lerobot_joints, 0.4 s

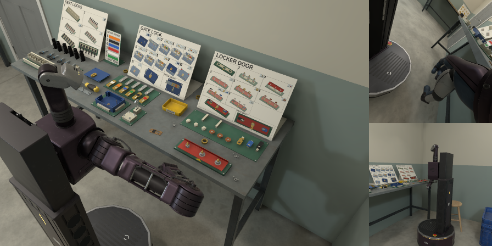R joints 37 85 -84 135 81 -31 -47, 232 -191 699, 0 0 -100, 9 100 0, 22, tips 13 15 91, 13 63 92, 5 37 62, -8 34 56, -18 33 50. Torso joints 544. Base. Camera -307 -757 1803, 59 43 -68, 59 -81 0
{"j1.pos": 37.3, "j2.pos": 85.4, "j3.pos": -84.0, "j4.pos": 135.1, "j5.pos": 80.7, "j6.pos": -31.4, "j7.pos": -47.0, "grip.pos": 27, "thumb_x.pos": 13.3, "thumb_y.pos": 15.5, "thumb_z.pos": 90.9, "index_x.pos": 13.5, "index_y.pos": 63.0, "index_z.pos": 91.7, "middle_x.pos": 5.2, "middle_y.pos": 36.5, "middle_z.pos": 61.9, "ring_x.pos": -8.5, "ring_y.pos": 33.6, "ring_z.pos": 55.6, "little_x.pos": -18.1, "little_y.pos": 33.1, "little_z.pos": 50.2, "t1.pos": 544.4, "forward.pos": 0.0, "left.pos": 0.0, "turn_left.pos": 0.0}

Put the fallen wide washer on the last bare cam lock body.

{"j1.pos": 35.9, "j2.pos": 84.8, "j3.pos": -83.2, "j4.pos": 134.4, "j5.pos": 80.2, "j6.pos": -31.1, "j7.pos": -47.1, "grip.pos": 27, "thumb_x.pos": 13.2, "thumb_y.pos": 15.3, "thumb_z.pos": 90.9, "index_x.pos": 13.2, "index_y.pos": 63.0, "index_z.pos": 91.6, "middle_x.pos": 5.2, "middle_y.pos": 36.5, "middle_z.pos": 62.0, "ring_x.pos": -8.1, "ring_y.pos": 33.7, "ring_z.pos": 55.9, "little_x.pos": -18.0, "little_y.pos": 33.1, "little_z.pos": 50.3, "t1.pos": 588.7, "forward.pos": 0.1, "left.pos": 0.0, "turn_left.pos": 0.0}
